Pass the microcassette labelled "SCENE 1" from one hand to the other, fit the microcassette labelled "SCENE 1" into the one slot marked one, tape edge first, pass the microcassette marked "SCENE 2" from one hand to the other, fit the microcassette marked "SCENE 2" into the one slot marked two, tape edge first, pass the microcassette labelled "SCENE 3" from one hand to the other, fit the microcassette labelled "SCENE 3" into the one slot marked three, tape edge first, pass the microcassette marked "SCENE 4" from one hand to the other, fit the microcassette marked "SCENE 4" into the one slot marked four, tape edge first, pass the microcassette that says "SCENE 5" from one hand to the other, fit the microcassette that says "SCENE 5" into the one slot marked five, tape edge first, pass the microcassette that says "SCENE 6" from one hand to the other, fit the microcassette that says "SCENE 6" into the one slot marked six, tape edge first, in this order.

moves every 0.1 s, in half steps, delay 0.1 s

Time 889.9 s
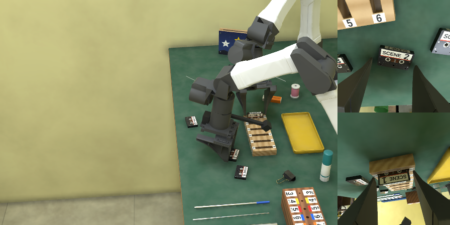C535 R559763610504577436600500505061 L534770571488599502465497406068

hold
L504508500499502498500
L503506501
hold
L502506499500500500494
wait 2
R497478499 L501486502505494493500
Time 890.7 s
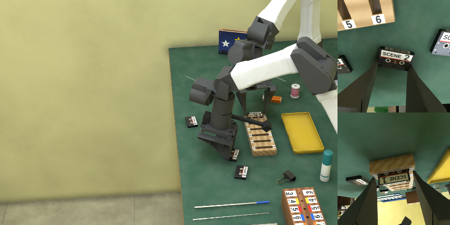C535 R559763610504577436600500505061 L534770571488599502465497406049

R498452497499502503500 L503466505513488486500
R497430495498506508500 L505450513521482481500
R501424490497514515507 L507446517525480479500
R503438485498520520500 L511450519526478476500
R504454484498526524500 L515454522526478473500
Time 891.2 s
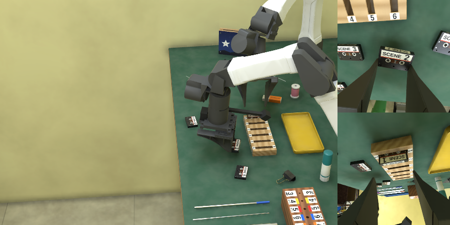C535 R559751608495576436600506499068 L536761574500599514477514404049

R501468481495530528500 L517460525526478473500
R502476483495532528500 L519464529526478473500
R501478481495532528500 L520468530526478473500
R501480481495532528500 L519472533528478472500
R502482480495532528500 L521476532528478472500
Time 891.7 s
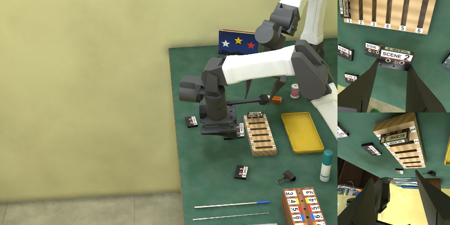C535 R559746604465571439594526476068 L540754580516593534497535406049

R503486482495532528500 L522478531526478473500
R503488482495532528500 L522480534527478475500
R502488480495532528500 L523484535527478475500
R503486477494532529500 L524482537527478475500
R503488477494532529500 L522478538527478475500
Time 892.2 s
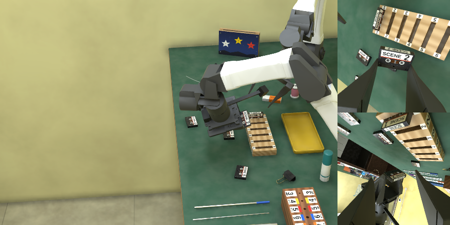C535 R559743600438559449578543454068 L545750587525580555520551416049

R502490480495534528500 L521478541527478475500
R503492482495532528500 L519480537526480476500
R503490482495532528500 L517486530521482481500
R503486482494530526500 L511488519517486486500
R502486483494526522500 L507492512
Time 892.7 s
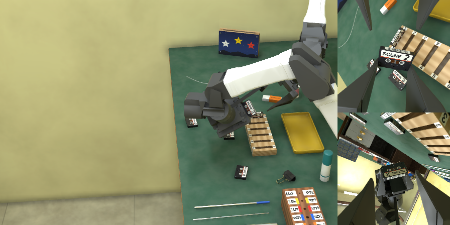C535 R560741597417543465555555437068 L548747594528565571539559430049

R501490486496518516500
R501494490497510511500
hold
L503494501
hold
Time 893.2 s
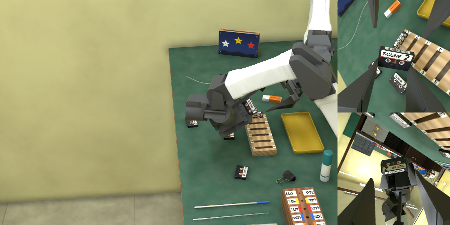C535 R560740596411536471545558432068 L549747594528564572541560431049

R496500493
R472510488
R451520482501502502500
R448520486
R463512491
R483504494
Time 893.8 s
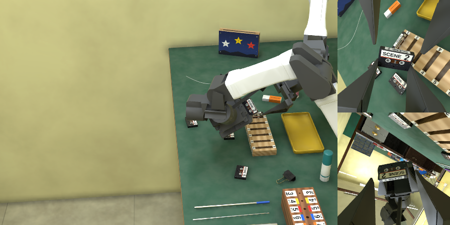C535 R553743594411536473544559432068 L549747595528564572541560431049

hold
hold
R496502498500500500476
hold
hold
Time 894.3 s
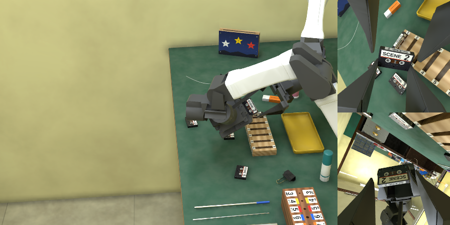C535 R552743594411535473544559432055 L549747595528564572541560431049

R498500497
hold
R498500497499498498493
R498500497499498498504
hold
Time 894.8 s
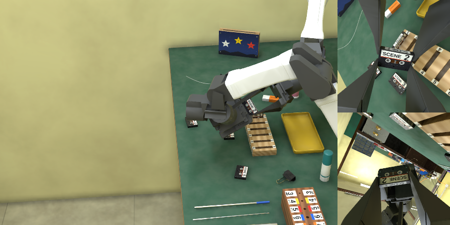C535 R552743594410535473544559432049 L549747595528564572541560431049

hold
hold
hold
L501494502502500499519
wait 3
R499502503501494497500 L493488492498500504500
R503504510502488492500 L486478471490502510500
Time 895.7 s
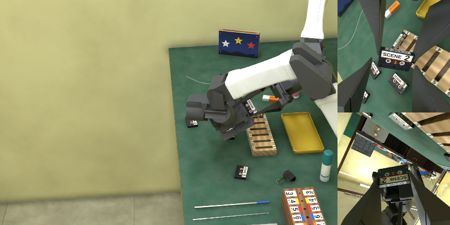C535 R552743593411536472544559432049 L549747594528564572541559431068

R505506518504478486500 L481478458479508516500
R510506522504470479500 L478484457472510520500
R513506523505464476500 L479492464469512522500
R515508522504462475500 L478502469467512523500
R515510522504462475500 L477510472467512526500
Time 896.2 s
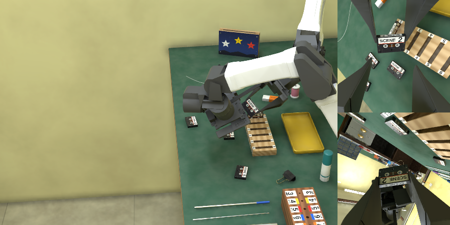C535 R553744597422547457563553444049 L546745587524578558530551419068

R515512522504462475500 L476514479467512526500
R516512523504462475500 L477518481467512526500
R516514523504462475500 L477516481467512526500
R515516522504462475500 L477516481467512526500
R514520520504462475500 L477514481467512526500
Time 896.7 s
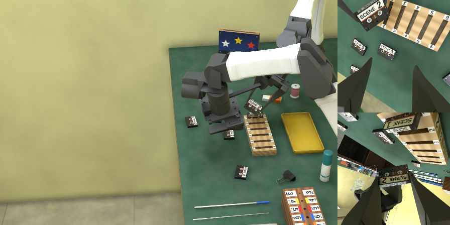C535 R556747601447560440585541466049 L541748582512593535515533407068

R513528518504464475500 L478512482467512526500
R512536516504464475500 L480512481465512527500
R508538514501468478500 L479512484467512526500
R506540510502474483500 L480512486468512525500
R503532505500482488500 L483510487471510521500
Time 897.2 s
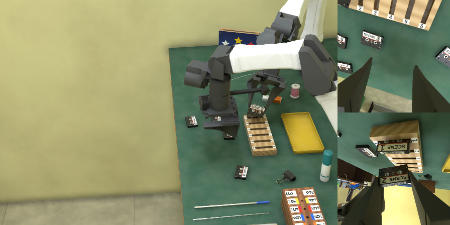C535 R559754604476569431596525491049 L536752578497599510502510401068

R503522505 L488504491477508516500
L493500495484506512500
hold
hold
hold
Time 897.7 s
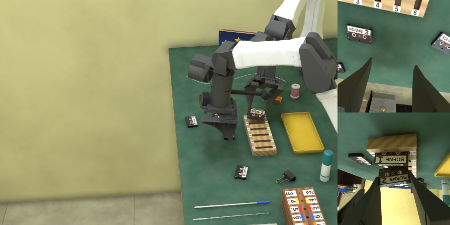C535 R559757605482569430598522496049 L534754577488599497498497400068

R502516503503500498500 L500498500
R505524504506500499500
R505522504511500499500
R505510501516500500500
R507508500525498499500
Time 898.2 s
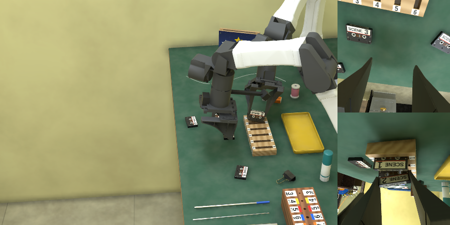C535 R560759605482571432598521497049 L534754577488599497498497400068

R507508500533498497500
R504508500536498495500
R503510498539498492500
R501512497538498485500
R498514497535498480500
